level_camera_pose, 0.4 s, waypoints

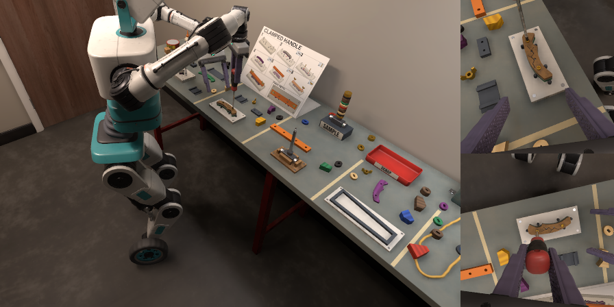R 55 686 1176, 0 100 0, -33 0 95, 33. L -19 819 1301, 26 82 -52, -89 0 -45, 90. Base. Camera 889, 3 70 72, 100 -5 0
R514672544500600500467500595033 L495705575526582448411500455090 B500500500

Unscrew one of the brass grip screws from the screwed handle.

R513672544499600500406500534000 L495704575
